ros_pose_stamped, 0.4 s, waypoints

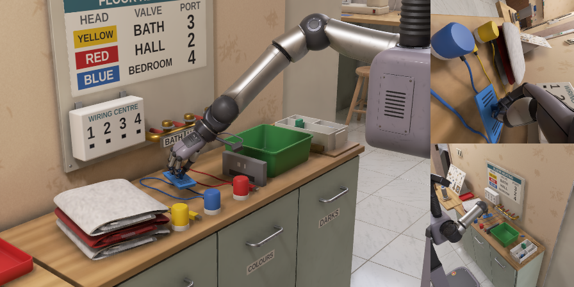R 568 156 53, 42 -9 -91, 23 97 1, 1, tips 13 33 104, 16 47 106, 4 46 105, -9 34 55. Base. Camera -411 1186 619, 61 -73 -32, -77 -64 -1
pose: {position: {x: 0.5678, y: 0.1561, z: 0.0530}, orientation: {x: 0.114, y: 0.969, z: -0.022, w: 0.217}}
gripper: {position: 0.0015}
thumb: {thumb_x: 0.0126, thumb_y: 0.0327, thumb_z: 0.1045}
index: {index_x: 0.0159, index_y: 0.0473, index_z: 0.1063}
middle: {middle_x: 0.0037, middle_y: 0.0461, middle_z: 0.1053}
ring: {ring_x: -0.0085, ring_y: 0.0339, ring_z: 0.0553}
base: {forward: 0.0000, left: 0.0000, turn_left: 0.000}

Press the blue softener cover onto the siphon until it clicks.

pose: {position: {x: 0.5413, y: -0.0013, z: 0.1046}, orientation: {x: 0.064, y: 0.976, z: -0.010, w: 0.210}}
gripper: {position: 0.0000}
thumb: {thumb_x: 0.0125, thumb_y: 0.0432, thumb_z: 0.1008}
index: {index_x: 0.0160, index_y: 0.0423, index_z: 0.1048}
middle: {middle_x: 0.0031, middle_y: 0.0409, middle_z: 0.1028}
